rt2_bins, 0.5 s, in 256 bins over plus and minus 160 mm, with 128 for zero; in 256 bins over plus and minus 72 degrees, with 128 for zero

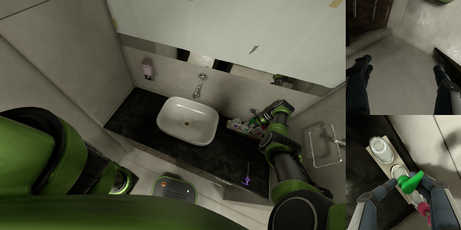R 655 -433 141, 29 5 -96, 77 -60 20, 25, tips 0 -22 146, 12 20 147, -12 21 147. L 134 593 122, 7 19 -98, -98 -19 -10, 126, tips 0 75 145, 12 -74 147, -12 -74 146. Base. Camera 100 16 955, 51 13 -85, 24 -97 0

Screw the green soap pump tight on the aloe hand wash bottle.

0 128 130 128 128 128 66 243 128 141 123 128 120 124 128 117 124 128 128 128 128 128 128 0 128 128 128 128 128 128 128 128 128 128 128 128
